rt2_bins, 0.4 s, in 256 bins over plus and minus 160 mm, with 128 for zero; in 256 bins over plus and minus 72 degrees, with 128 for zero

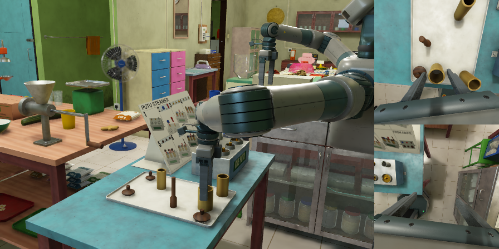R 505 -352 320, 0 0 -100, 0 -100 0, 128. L 429 397 65, 0 0 -100, 32 -95 0, 68. Base. Camera -25 1260 550, 50 -82 -26, -85 -53 2

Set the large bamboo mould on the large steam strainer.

0 128 128 128 128 128 128 0 128 128 128 128 128 128 170 128 128 128
